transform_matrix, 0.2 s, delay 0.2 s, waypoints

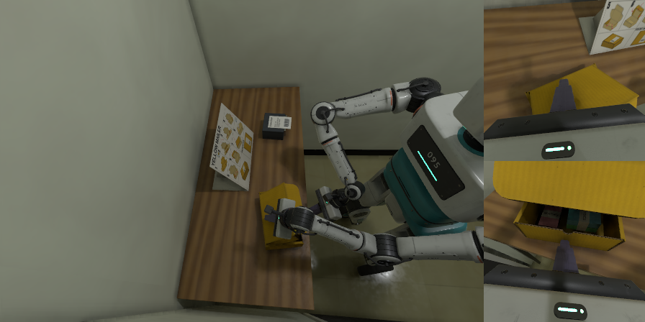R 472 -16 29, 69 4 -72, -1 -100 -7, 0. L 614 -14 116, 33 -34 -88, -35 -91 22, 0. Base. Camera 660 260 1061, 2 -51 -86, -98 15 -11
right matrix: 0.721 -0.011 0.693 0.472 -0.058 -0.997 0.044 -0.016 0.690 -0.071 -0.720 0.029; gripper: 0.000
left matrix: 0.877 -0.347 0.331 0.614 -0.234 -0.912 -0.337 -0.014 0.419 0.218 -0.881 0.116; gripper: 0.000
base: 0.000 0.000 0.000

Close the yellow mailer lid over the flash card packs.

right matrix: 0.716 -0.017 0.698 0.476 -0.062 -0.997 0.040 -0.017 0.695 -0.072 -0.715 0.030
left matrix: 0.880 -0.355 0.315 0.607 -0.244 -0.907 -0.342 -0.012 0.407 0.224 -0.885 0.110
base: 0.001 0.000 0.000
